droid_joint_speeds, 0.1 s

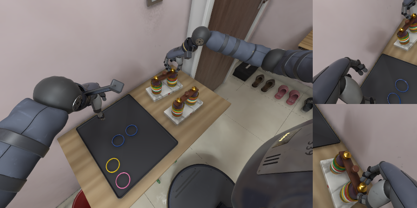R joints 43 40 -42 94 49 -68 10, 605 -214 133, -1 -1 -100, 91 42 -1, 27, tips 14 25 124, 24 67 125, 6 67 125, -10 43 57, -22 41 51. L joints 92 59 -93 114 70 -57 36, 539 199 253, 0 0 -100, -90 43 0, 64, tips 15 -7 124, 24 -86 126, 6 -86 126, -10 -40 66, -21 -38 59. Torso joints 751. Base. Camera 209 222 645, 45 -35 -82, -65 -76 -3

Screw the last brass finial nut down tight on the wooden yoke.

[0.34, -0.09, -0.08, -0.78, 1.49, -0.21, -2.52, 0.71, 0.000, 0.000, 0.000, 0.000, 0.000, 0.000, 0.000, 0.000, 0.000, 0.000, -0.016, 0.029, 0.000, -0.006, 0.012, 0.00, 0.00, 0.00, 0.00, 0.00, 0.00, 0.00, 0.33, 0.000, 0.000, 0.000, 0.000, 0.000, 0.000, 0.000, 0.000, 0.000, 0.000, 0.000, 0.000, 0.000, 0.000, 0.000, 0.000, 0.000, 0.000, 0.00]
